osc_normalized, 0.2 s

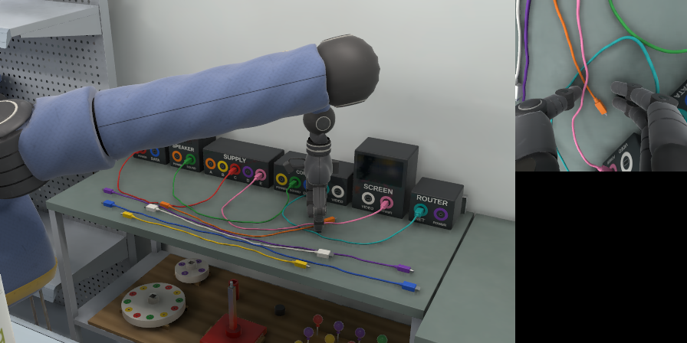R 791 -345 19, -1 -1 -100, 78 63 -2, 50, tips 0 -44 175, 15 25 171, -15 31 175. Base. Camera -395 -1182 824, 68 60 -42, 65 -76 -2

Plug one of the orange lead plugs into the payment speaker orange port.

[0.004, 0.000, 0.028, 0.000, 0.000, 0.000, 0.35, 0.000, -0.063, 0.007, 0.000, 0.039, -0.026, 0.000, 0.040, -0.025, 0.000, 0.000, 0.000]
